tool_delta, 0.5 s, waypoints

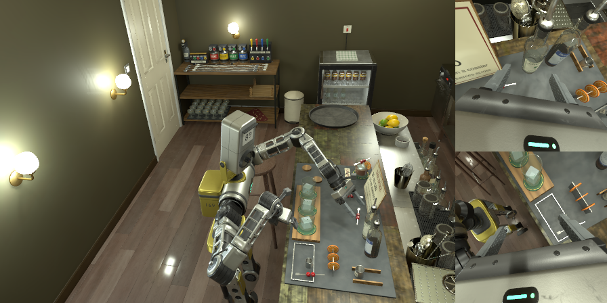R 136 1027 1063, 27 87 41, 84 0 -55, 110. L 485 1112 1201, 54 68 -50, -67 0 -74, 80. Base. Camera 1249, -4 54 84, 100 8 0

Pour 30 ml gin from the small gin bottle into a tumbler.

R500500500 L516506520500510500500 B500500500
